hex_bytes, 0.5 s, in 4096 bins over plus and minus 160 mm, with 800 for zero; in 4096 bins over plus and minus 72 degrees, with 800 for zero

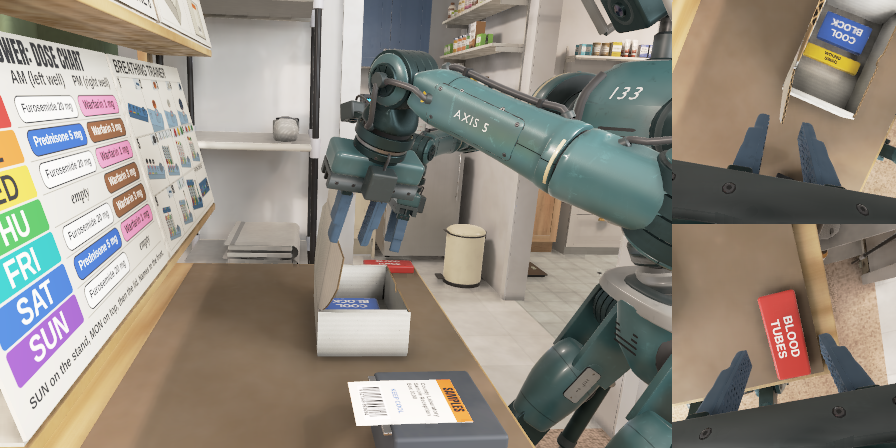R 135 310 1095, -20 98 -1, -4 0 100, 70. L 24 174 646, -24 92 31, 95 16 26, 31. Base. Camera 387, 1 24 97, 100 -3 0

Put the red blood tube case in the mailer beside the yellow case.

7A67F7A208008008005DC800800800800800800B86800800800
